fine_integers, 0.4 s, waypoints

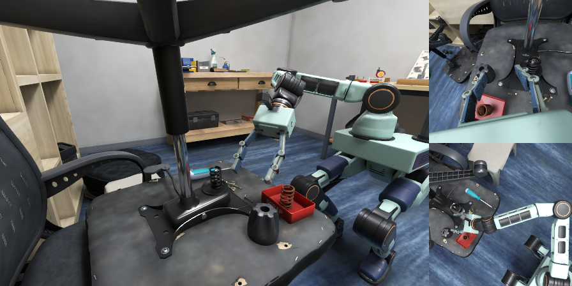R 644 34 657, 68 31 -67, 43 -90 1, 77. Base. Camera 942 390 886, -45 -83 -33, -88 47 0
64444,3415,65711,-26577,-6055,-11887,7686,0,0,0

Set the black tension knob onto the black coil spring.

63474,9669,63647,-26079,-7400,-11409,7687,3,6,3
